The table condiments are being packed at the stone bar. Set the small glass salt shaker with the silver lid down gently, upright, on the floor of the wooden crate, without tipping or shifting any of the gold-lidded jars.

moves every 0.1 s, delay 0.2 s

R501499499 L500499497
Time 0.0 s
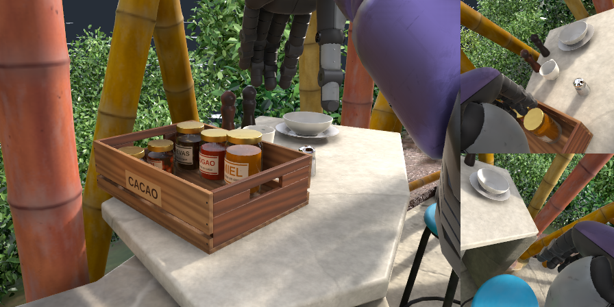C519 R679539485500600500474500597168t526482716i537682718m507683719r478684713l451681680e805475482 L531531430499600499527500404168t526518716i537318718m507317719r478316713l451319680e542520292

hold
L501499499i502500500m501500500r500518502l500504502
Li503500500m502500500r501572489l503539511
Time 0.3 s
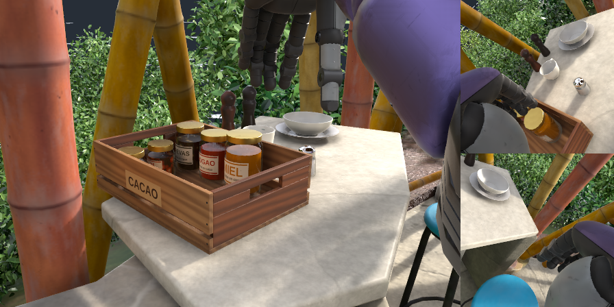C519 R679539485500600500474500597168t526482716i537682718m507683719r478684713l451681680e805475482 L531531429499600499527500404168t526518716i537318718m507317719r478316713l451319680e542520292

Li504500500m503500500r503601448l510593492
Lm503500500r504581408l512602442
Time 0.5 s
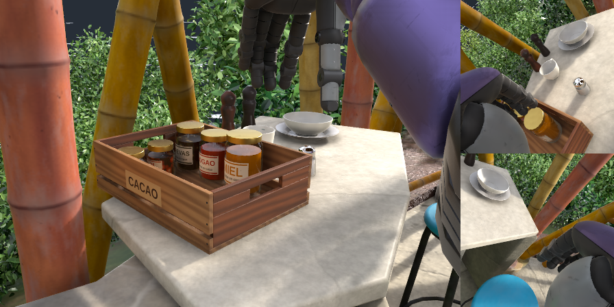C519 R679539485500600500474500597168t526482716i537682718m507683719r478684713l451681680e805475482 L531531430500600499527499404168t526518716i539318718m508317719r478350713l452334686e542520292

Lr504534429l508560421
Ll502513443
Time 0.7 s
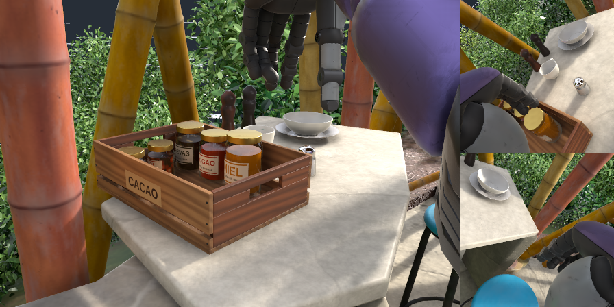C519 R679539485500600500474500597168t526482716i537682718m507683719r478684713l451681680e805475482 L531531430499600499527499404168t526519716i541318718m510317719r481425654l461420665e542520292

Ll501499481
Lt500499500i500502501m500501500r500499492l501498492
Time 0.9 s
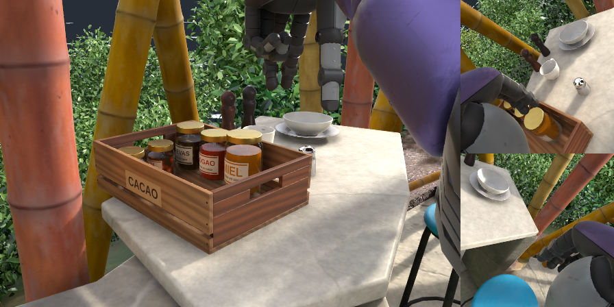C519 R679539485500600500474500597168t526482716i537682718m507683719r478684713l451681680e805475482 L531531430499600499527500404168t526519716i541318718m511317719r483431623l463434613e542520292

L502501503t500491502i500512501m500509500
L505502511t500486502i500514501m500512500
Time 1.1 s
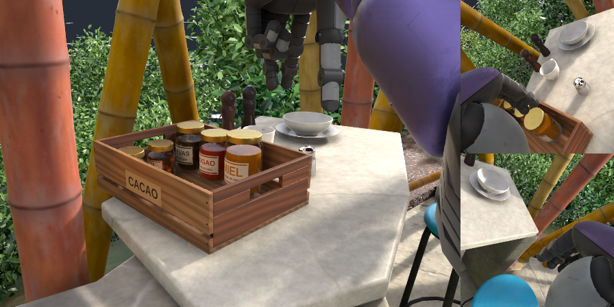C519 R679539485500600500474500597168t526482716i537682718m507683719r478684713l451681680e805475482 L531531430499600499527500404168t526519716i541318718m511317719r483431622l463433609e542520292

L507504520500499500500t500487501i500511499m500512500
L508505526i500510499m500512500
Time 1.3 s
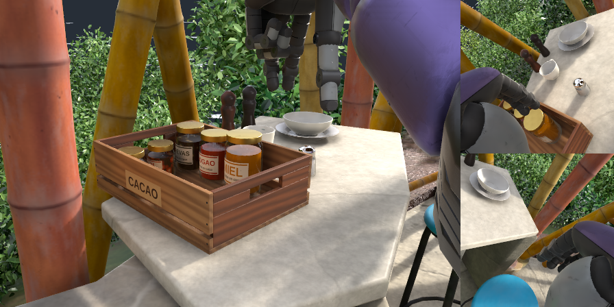C519 R679539485500600500474500597168t526482716i537682718m507683719r478684713l451681680e805475482 L531531431500600499527499404162t526514717i541328720m511323719r483430616l463432605e542520292

L509505528502498501500i500512500m500512500
L509505528i500513500m500512500
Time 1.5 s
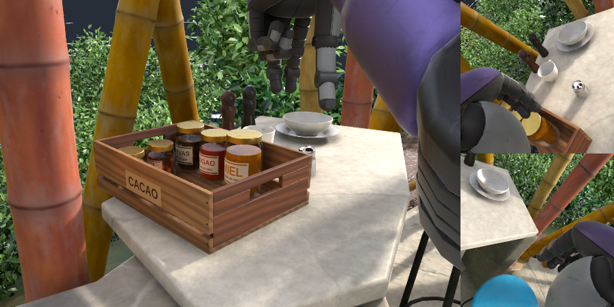C519 R679539485500600500474500597168t526482716i537682718m507683719r478684713l451681680e805475482 L533533438500600497528497404142t526503720i541336719m511333719r483430616l463432605e539515298

L509505528504498500500t500496498i500513500m500512500
L509505529504498500500t500490500i500512500m500512500
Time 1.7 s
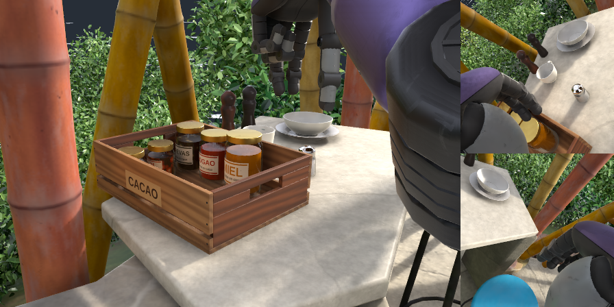C519 R679539485500600500474500597168t526482716i537682718m507683719r478684713l451681680e805475482 L535535444499600496529497404133t526503718i541345719m511342719r483430616l463432605e538514304

L510506530504498500500t500488500i500513500m500512500
L510506529504498500500t500488500i500512500m500512500
